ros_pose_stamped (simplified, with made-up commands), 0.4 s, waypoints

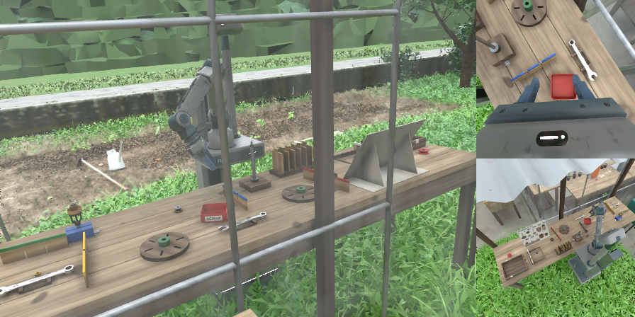R 535 -268 1029, 21 46 -86, 90 -44 -1, 68. Base. Camera 1805 -806 1464, -85 44 -29, 48 87 -9
pose: {position: {x: 0.5348, y: -0.2676, z: 1.0289}, orientation: {x: -0.819, y: -0.510, z: -0.221, w: 0.144}}
gripper: {position: 0.0675}
base: {forward: 0.0000, left: 0.0000, turn_left: 0.000}

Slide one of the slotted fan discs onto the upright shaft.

pose: {position: {x: 0.5684, y: -0.3786, z: 0.9735}, orientation: {x: -0.894, y: -0.320, z: -0.296, w: 0.107}}
